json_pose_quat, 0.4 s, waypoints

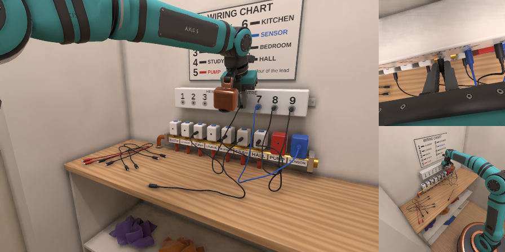R 832 -316 256, 46 -5 -88, -11 -99 0, 11. Camera 80 -456 366, 88 41 -25, 42 -91 -2
{"arm": {"position": [0.832, -0.316, 0.256], "rotation": [0.013, 0.969, -0.053, 0.239], "gripper": 0.011}}

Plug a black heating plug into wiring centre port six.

{"arm": {"position": [0.839, -0.317, 0.255], "rotation": [0.014, 0.968, -0.052, 0.245], "gripper": 0.000}}
